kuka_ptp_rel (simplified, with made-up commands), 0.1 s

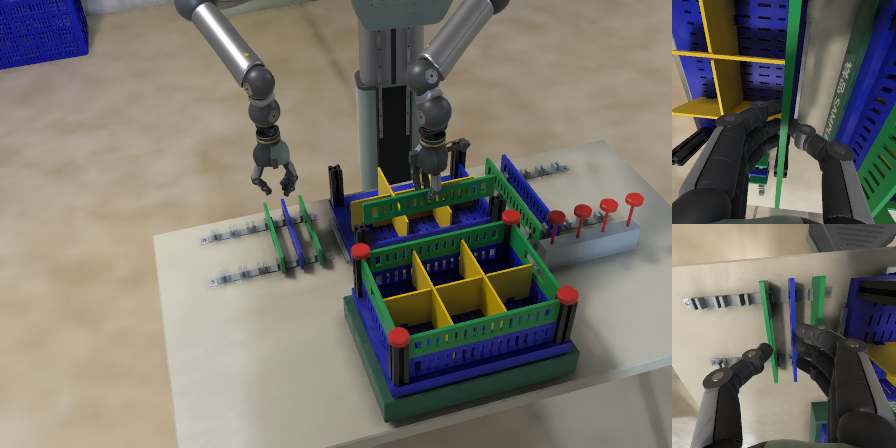R joints 100 65 -124 105 -64 -2 29, 456 -402 163, 0 1 -100, -16 99 1, 26, tips 0 -23 145, 23 21 146, 0 21 146, -23 21 147. L joints 98 -11 -127 50 -65 34 -17, 615 -32 220, -7 0 -100, 99 15 -7, 2, tips 0 11 144, 23 -9 146, 0 -9 146, -23 -8 146. Torso joints 871. Base. Camera 1978 -349 1314, -76 5 -65, 11 99 -6

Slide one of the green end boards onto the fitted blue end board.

R: PTP_REL {A1 -3.43, A2 -0.50, A3 0.80, A4 -2.68, A5 2.11, A6 -0.41, A7 -1.91}
R: GRIP(26.6)
L: PTP_REL {A1 0.01, A2 0.15, A3 0.07, A4 0.18, A5 0.03, A6 -0.12, A7 0.03}
L: GRIP(0.0)
